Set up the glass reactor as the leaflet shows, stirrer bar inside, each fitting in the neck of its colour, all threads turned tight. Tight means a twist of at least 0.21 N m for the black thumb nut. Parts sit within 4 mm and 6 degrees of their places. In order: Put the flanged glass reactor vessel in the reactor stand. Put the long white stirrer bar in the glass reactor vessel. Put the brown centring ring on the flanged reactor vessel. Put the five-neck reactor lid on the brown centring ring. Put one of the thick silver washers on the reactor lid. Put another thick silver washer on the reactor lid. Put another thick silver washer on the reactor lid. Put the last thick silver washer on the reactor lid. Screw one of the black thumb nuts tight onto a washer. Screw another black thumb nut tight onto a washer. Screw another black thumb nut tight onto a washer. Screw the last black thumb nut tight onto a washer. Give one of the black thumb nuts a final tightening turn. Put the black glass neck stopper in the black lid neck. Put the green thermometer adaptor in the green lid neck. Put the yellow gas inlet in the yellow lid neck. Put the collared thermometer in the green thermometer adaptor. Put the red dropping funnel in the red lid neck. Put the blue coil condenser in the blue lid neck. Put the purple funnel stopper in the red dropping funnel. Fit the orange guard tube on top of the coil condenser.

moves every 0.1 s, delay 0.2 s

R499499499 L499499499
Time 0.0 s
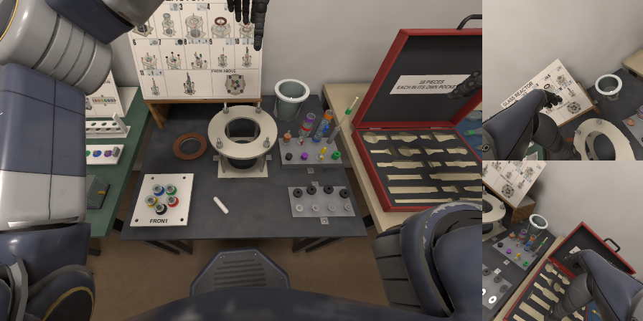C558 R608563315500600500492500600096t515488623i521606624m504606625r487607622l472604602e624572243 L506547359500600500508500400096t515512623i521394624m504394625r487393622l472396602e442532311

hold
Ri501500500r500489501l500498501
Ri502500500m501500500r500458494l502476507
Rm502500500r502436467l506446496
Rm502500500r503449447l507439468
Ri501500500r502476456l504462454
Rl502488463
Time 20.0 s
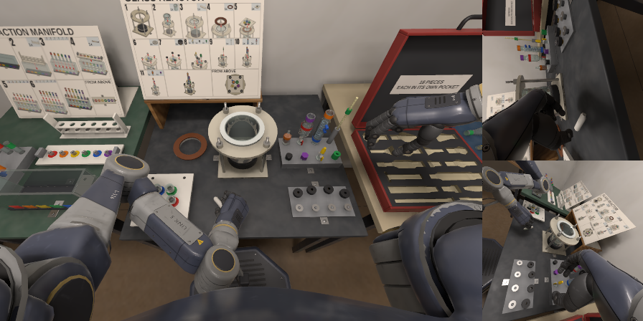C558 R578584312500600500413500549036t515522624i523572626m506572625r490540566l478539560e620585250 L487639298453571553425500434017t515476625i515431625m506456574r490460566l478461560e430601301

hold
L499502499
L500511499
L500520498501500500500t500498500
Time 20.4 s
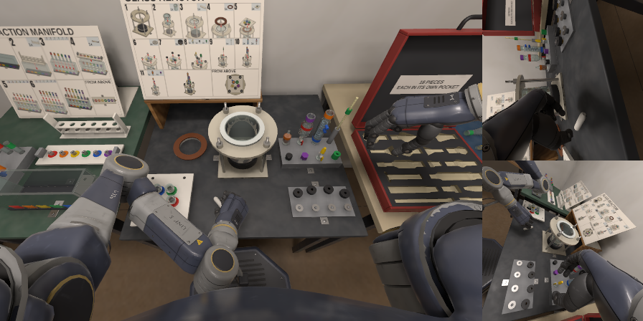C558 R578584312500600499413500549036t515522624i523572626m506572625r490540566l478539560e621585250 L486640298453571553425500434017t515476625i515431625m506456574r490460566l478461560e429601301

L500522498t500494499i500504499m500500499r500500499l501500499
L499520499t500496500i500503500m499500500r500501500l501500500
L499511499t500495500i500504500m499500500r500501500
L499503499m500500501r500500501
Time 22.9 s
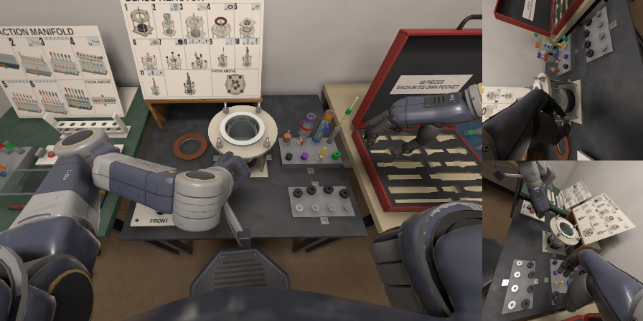C558 R578584312500600499413500549036t515522624i523572626m506572625r490540566l478539560e620585250 L490611307467590527426492434002t515465624i516440625m507456564r490459558l479460552e418581307

L513457544481497488500t501492497i501508497l500499499e507490505
L514466547483497490500t501491497i501510497r499499499
L514475548486498492500t501489497i502511497r500499499
L512490542489498493500t501488496i502512496
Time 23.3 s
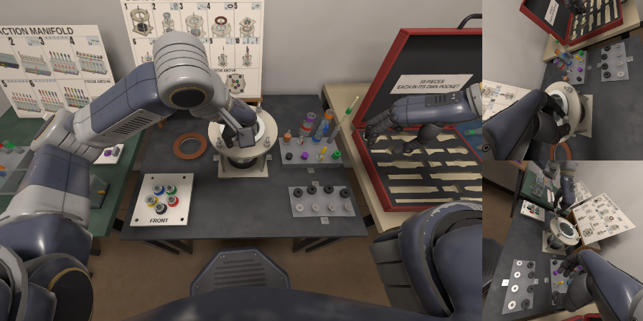C558 R578584312500600499413500549036t515522624i523572626m506572625r490540566l478539560e621585250 L496590323483598498426486434002t515464624i516440625m507455563r490458556l478458551e417574308

L509505532493498495500t501487496i502513496
L505520519495498496500
L501532509497498498500
L499538503499499499500t502489496i502511496e494523493
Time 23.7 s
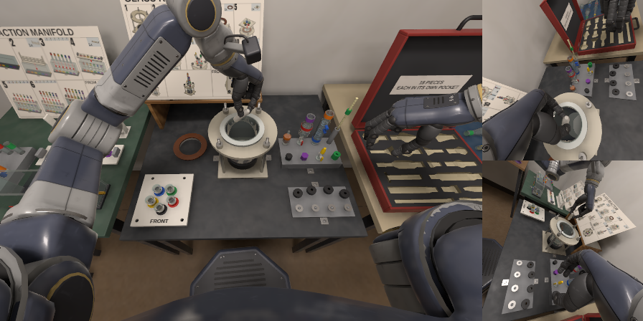C558 R578585312500600499413500549036t515522624i523572626m506572625r490540566l478539560e620585249 L502585341493598479426481435002t515464624i516440625m507455563r490457556l478458551e424572311

L499540500t501493498i501507498e495527491
L499541499t501495498i501505498m500500501r500500501e498530489
L499541499t501495499l501501501e497527488
L499539499m500500502e497523489
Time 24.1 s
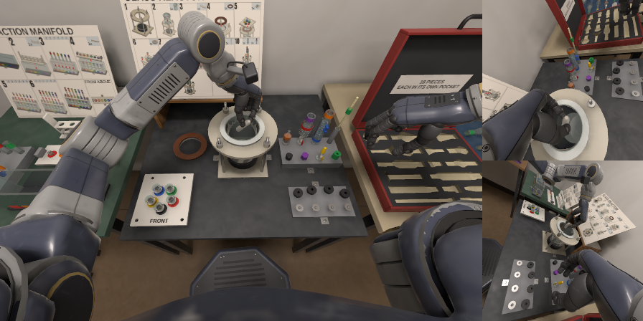C558 R578584312500600500413500549036t515522624i523572626m506572625r490540566l478539560e621585250 L503603344496597476427481435002t515465624i516440625m507455563r490457556l478458551e424585307

L499537499r500500501e497520489
L499529499l500500501
L499519499
L499510499
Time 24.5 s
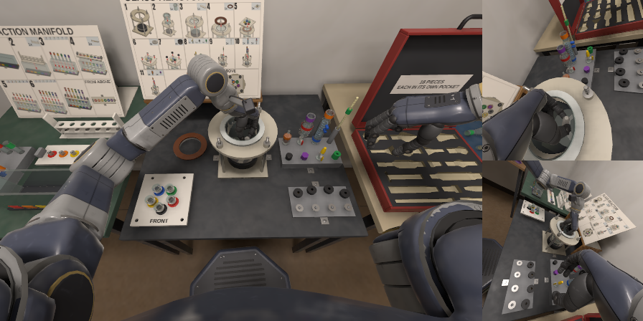C558 R578584312500600499413500549036t515522624i523572626m506572625r490540566l478539560e621585250 L503620344496597476427481435003t515465624i516439625m507455564r490458557l479459552e422594303

hold
hold
Lm500501501
hold
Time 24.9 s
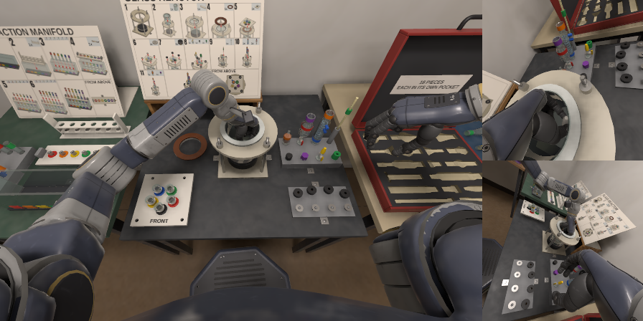C558 R578584312500600500413500549036t515522624i523572626m506572625r490540566l478539560e621585250 L503624344496597476427481435003t515465624i516439625m507455565r490458558l478459552e422595302

Lt500497499i500503499
Lt500499500i500501500m500499499
Lt500501500i500499500
Lt500503500i500498500
Lt500504500i500496500
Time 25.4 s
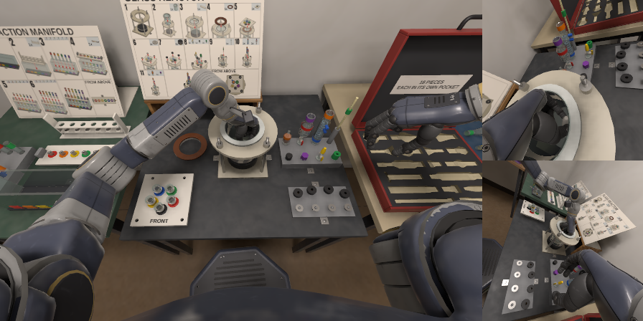C558 R578584312500600499413500549036t515522624i523572626m506572625r490540566l478539560e621585250 L503624344496597476427481435004t515466625i516439625m507455565r490458558l478459552e422595302

Li500497500
hold
Li500499500
Li500499500
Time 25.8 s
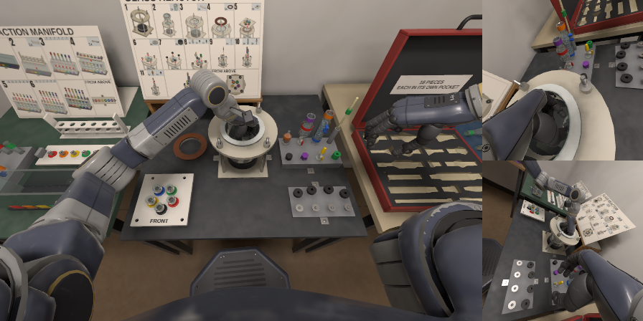C558 R578584312500600500413500549036t515522624i523572626m506572625r490540566l478539560e621585250 L503624344496597476427481435009t515469625i516435625m507455564r490458558l478459552e422595302

hold
L499496499
L499489499
L499479499t500502500m500501502r500501502l500501501
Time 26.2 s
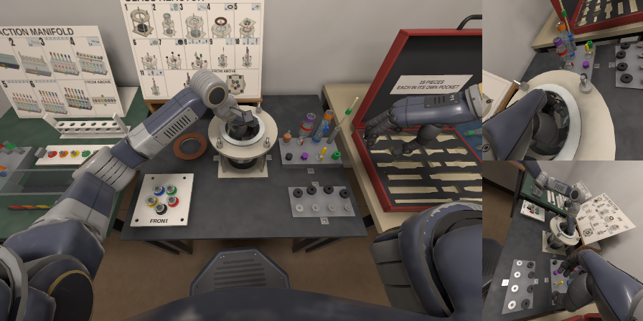C558 R578584312500600499413500549036t515522624i523572626m506572625r490540566l478539560e621585250 L503623344496597476427481435010t515470625i516434625m507455564r490458558l478459552e422595302

L500468499i499501500m500501505r500502503l500500503
L500460498m500500506r500502504l501502505
L499458498r500502504e503475512
L499463499m499499503l500500502e502475511
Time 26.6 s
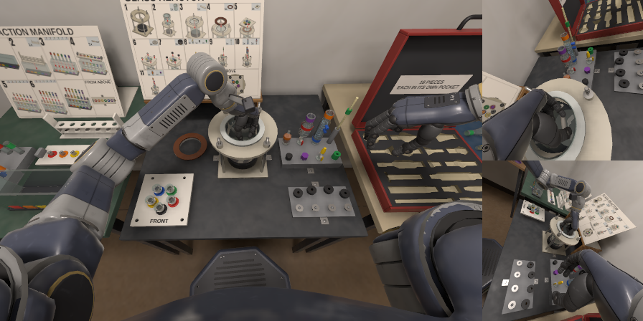C558 R578584312500600499413500549036t515522624i523572626m506572625r490540566l478539560e621585250 L503610344496597476427481435011t514471625i515435625m507456569r490459561l478459555e423589306

L499474499m499500502r500500502l500500502
L499485499m500500502r500500502
Lm500500502
Lm500500502r500500502l500500501
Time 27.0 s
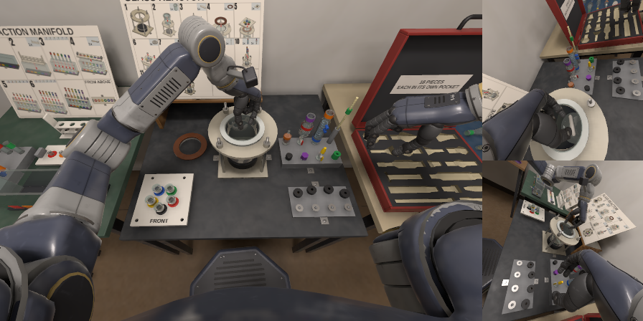C558 R578584312500600500413500549036t515522624i523572626m506572625r490540566l478539560e620585250 L502599344496597476427481435011t514472625i515435625m506456571r490460564l478460558e424582309

hold
Lm500501501r500499501
Li500499501
L499499499t500507501i500490502m499500508
Lt500521502i501478502m499494527
Lt500533500i503470500m498467546
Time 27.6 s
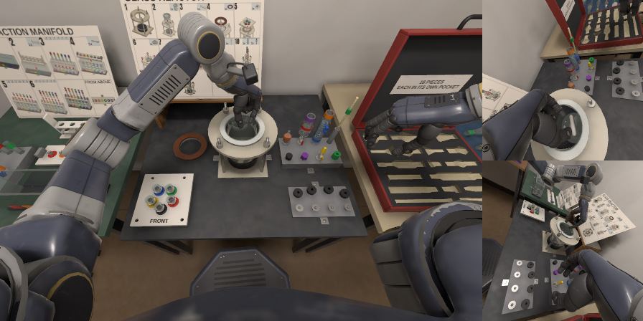C558 R578584312500600500413500549036t515522624i523572626m506572625r490540566l478539560e621585250 L502598344496597476427481435013t514473625i515432626m506457575r490460566l478460559e424581309

Lt501533498i505472498m501443542
Li503482497m501445524
Lt500511498i502490498m500471505
Lt500504499i504496499m501487499
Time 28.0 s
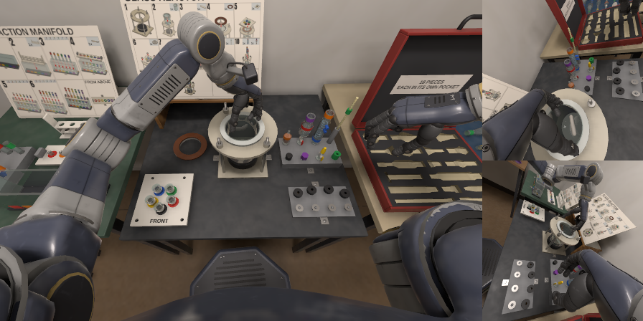C558 R578584312500600500413500549036t515522624i523572626m506572625r490540566l478539560e621585250 L502598344496597476427481435082t515506625i519400626m506416625r490460566l478460559e424581309

hold
hold
hold
L491499500t500487501i500508501m500509500
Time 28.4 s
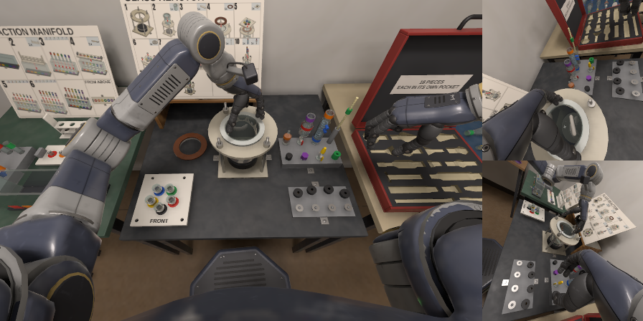C558 R578584312500600499413500549036t515522624i523572626m506572625r490540566l478539560e621585250 L502598344496597476427481435096t515512623i524394624m507394625r490460566l478460559e424581309

L480498502501502500500t500483501i500512501m500512500
L464497505502504499500t500485501i500513501m500512500
L450499508503505499500t500488500i500511500m500512500
L441502510504507499500t500486500i500512500m500512500
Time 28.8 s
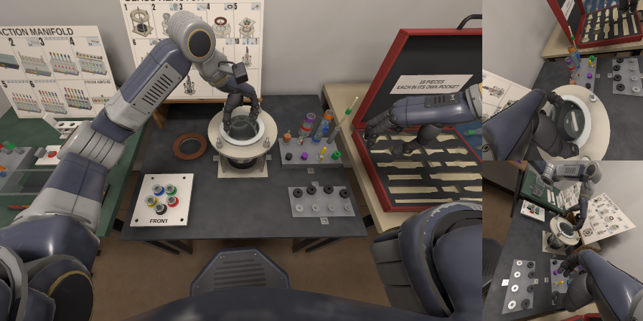C558 R578584312500600499413500549036t515522624i523572626m506572625r490540566l478539560e620585250 L494597346495597478425482437076t515497624i524406625m507405625r490460566l478460559e418582306

L438505510505508498500t500486500i500511500m500512500e466509477
L438511510505508498500t500489500i500511500m500512500e469511475
L440517510505509499500t500498500i500510500m500511500e475513475
L445524509505509498500t500499500i500505500m500505500e481515475
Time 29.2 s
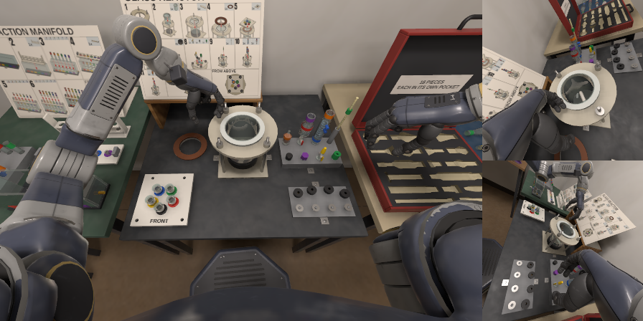C558 R578584312500600500413500549036t515522624i523572626m506572625r490540566l478539560e621585250 L471599350496599485418488443050t515483624i524418626m507418625r490460566l478460559e407586299

L450529508505509498500t500501500i500501500
L458535506505508498500t500495499i500502499m500502499r500500499l501500499
L466540505505507499500t500498500i500502500m500502500r500500501l501501500
L475543504504506499500t500497500i500503500m500502500r499500500
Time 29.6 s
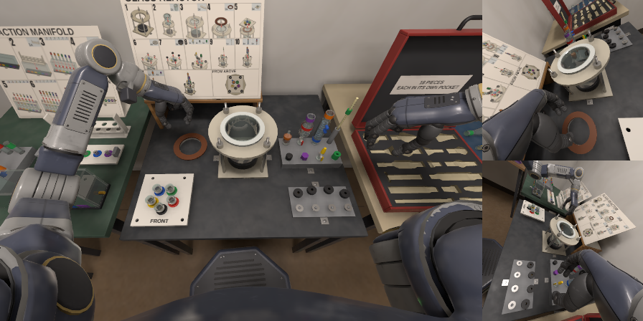C558 R578584312500600500413500549036t515522624i523572626m506572625r490540566l478539560e621585250 L445614355498600493411495455040t515481624i524425625m507425625r490460566l478460559e398595285

L482543502503505499500t500493499i500505499m500504499r500500498l500500499
L490537501503504499500t500501500i500501500m499500500r499500500l500500501
L495529500502503499500t500502500i500499500m500499500r500500501l500500501e502509492
L498519499m500498501l500500501
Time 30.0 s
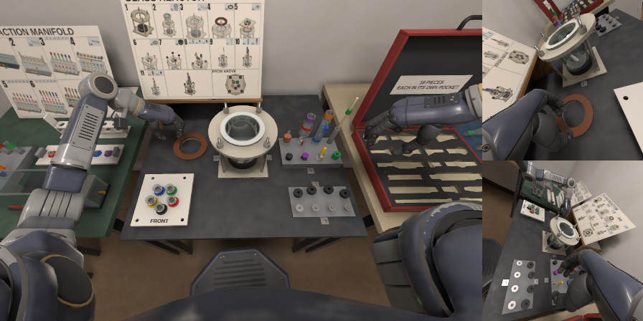C558 R578584312500600500413500549036t515522624i523572626m506572625r490540566l478539560e621585250 L437632357500600499407499463031t515475624i524430625m506429624r490460565l479461559e399603279

L499511499501501500500
L500505499
L500502499
hold
